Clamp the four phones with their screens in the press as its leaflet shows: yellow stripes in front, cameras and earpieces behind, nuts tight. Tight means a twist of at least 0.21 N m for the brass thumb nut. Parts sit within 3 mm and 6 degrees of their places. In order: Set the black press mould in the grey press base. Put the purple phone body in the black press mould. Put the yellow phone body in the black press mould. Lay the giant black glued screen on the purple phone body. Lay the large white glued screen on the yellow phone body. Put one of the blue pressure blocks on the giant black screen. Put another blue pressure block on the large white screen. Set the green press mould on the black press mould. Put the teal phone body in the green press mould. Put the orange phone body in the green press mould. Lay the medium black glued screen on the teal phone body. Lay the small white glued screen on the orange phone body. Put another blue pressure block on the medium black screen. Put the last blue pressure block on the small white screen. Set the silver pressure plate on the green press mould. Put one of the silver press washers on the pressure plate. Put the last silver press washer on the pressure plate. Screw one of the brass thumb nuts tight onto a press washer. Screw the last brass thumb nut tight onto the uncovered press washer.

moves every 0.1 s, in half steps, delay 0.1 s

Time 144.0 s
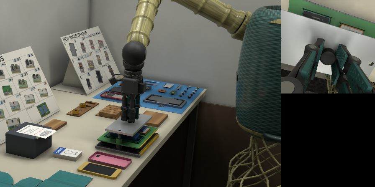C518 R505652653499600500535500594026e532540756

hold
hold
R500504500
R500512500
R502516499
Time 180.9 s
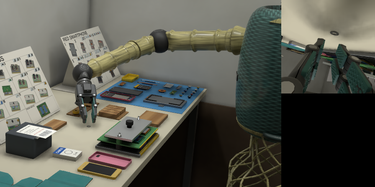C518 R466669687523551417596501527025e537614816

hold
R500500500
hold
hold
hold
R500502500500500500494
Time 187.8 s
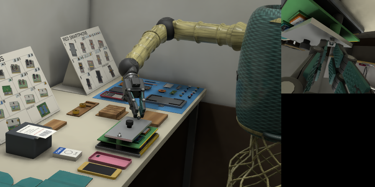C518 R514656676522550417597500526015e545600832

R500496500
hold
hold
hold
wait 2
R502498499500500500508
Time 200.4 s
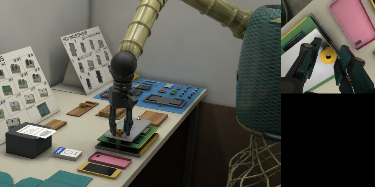C518 R497657630500600499407500464036e538537725

R502498499500396500500
R502500499498396501500
R500500500498394501500
R500500500500394500500
R500500500500394500500
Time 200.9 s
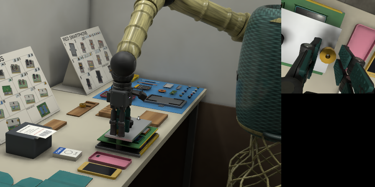C518 R497657630500600499479499402036e530549734

R500500500500394500500
R500500500500396500500
R500500500498396501500
R502500499498394501500e492524512
R502498499500396500500
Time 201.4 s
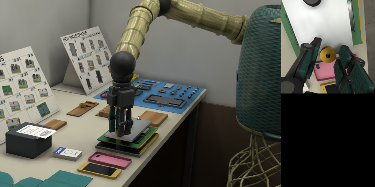C518 R497657630500600500571500430036e526560739

R501500502500398500500
R500500500500400500500
R500500500500400500500
R500500500500398500500
R500500500498398501500
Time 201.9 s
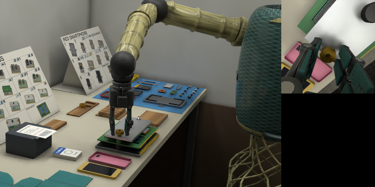C518 R497657630500600501598500521036e524567742

R500500500498400501500
R500500500500400500500
R502500499500400500500
R502500499500400500500
R500500500498400501500
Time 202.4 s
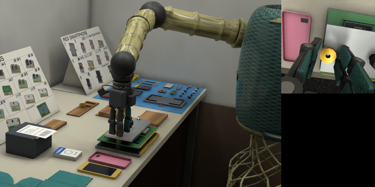C518 R497657630500600500538500592036e523573744

R500500500498400501500
R500500500500400500500
R500500500501398502500
R500500500500412503482
R500498500500452500500
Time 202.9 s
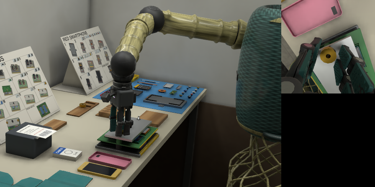C518 R497657630499600500445499584036e522578746

R500498500500500500500
R500500500500552500500
R500500500500588500500
R500500500500600500500
R500500500500600500500
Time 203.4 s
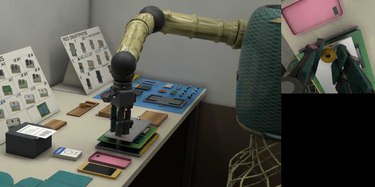C518 R497657630499600500459500591025e522577746

R500500500502600499500
R500500500502602499500
R500500500500602500500
R500500500500600500500
R500500500502600499500
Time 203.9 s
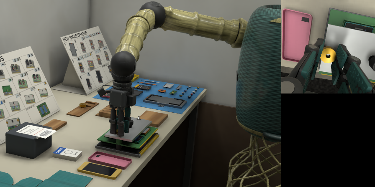C518 R497657630499600501552500585025e523572744

R502500499502600499500
R502500499500602500500
R502500499500600500500
R500500500502600499500e508470488
R500500500502602499500
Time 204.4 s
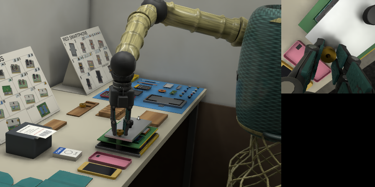C518 R497657630500600500599500515025e524567742

R502502499502602499500
R502502499500604500500
R502502499500604500500
R502502499502606499500
R502502499502606499500
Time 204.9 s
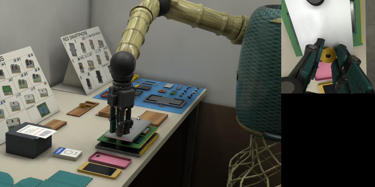C518 R497657630500600500560500420025e527558739

R502502499500606500500
R502502499500606500500
R502502499502606499500e520458475
R502502499502604499500
R502502499502604499500
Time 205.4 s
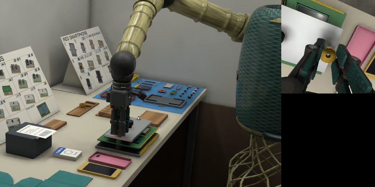C518 R497657630500600499463500407025e531548734

R502502499502606499500
R502504499502606499500
R502504499500582500500
R502502499501538502500
hold
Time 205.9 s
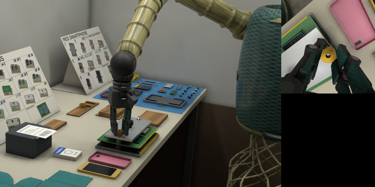C518 R497657630500600499403499475025e537538726

R500502500500500500500
hold
R500500500500500500500
hold
hold
hold
R500500500500500500500
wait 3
R500502500500498500511
R500502500500488500500
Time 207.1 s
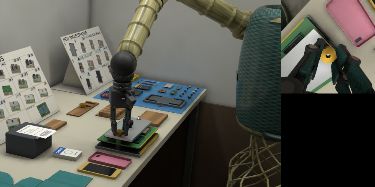C518 R497657630500600499402499480025e537537725

R500502500500452500500
R500500500500414500500
R500500500500398500500
R500500500498396501500
R502500499498394501500
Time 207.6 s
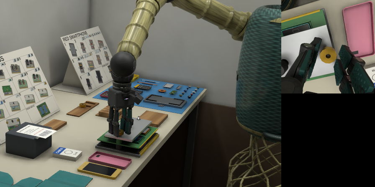C518 R497657630500600500428500431036e533544731

R502500499500394500500
R500500500500396500500e484536519
R500500500500394500500
R500500500498394501500
R500500500498396501500
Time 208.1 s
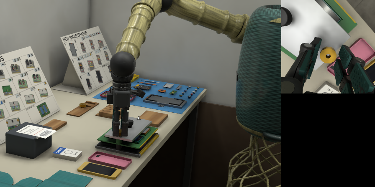C518 R497657630501600500521500402036e528555737

R500500500500396500500
R502500499500398500500
R502500499500400500500
R500500500500400500500
R500500500500400500500
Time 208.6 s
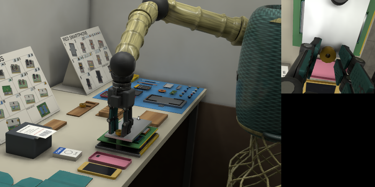C518 R497657630501600500593500464036e525565741

R500500500498400501500e495518507
R501500502498400501500
R501500502500400500500
R500500500500398500500
R499500498500398500500
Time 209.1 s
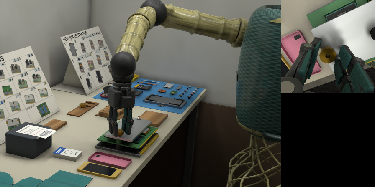C518 R497657630500600501583500556036e523571743

R502500499498400501500
R502498499498400501500
R500500500501400502500
R500500500500400500500
R500500500500400500500
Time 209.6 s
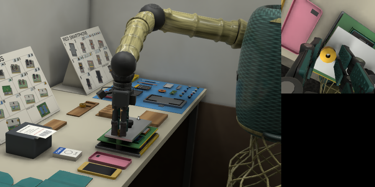C518 R497657630499600501500499600036e522576745

R498500501498400501500
R500500500498412501482
R500500500500452500500
R500500500500500500500
R500500500500552500500
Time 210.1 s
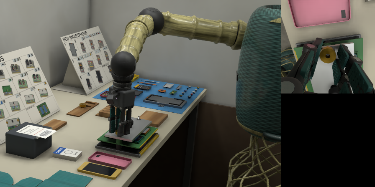C518 R497657630500600500429500571027e522580746

R500500500502588499500
R500500500502600499500
R500500500500600500500
R500500500500600500500
R500500500502602499500
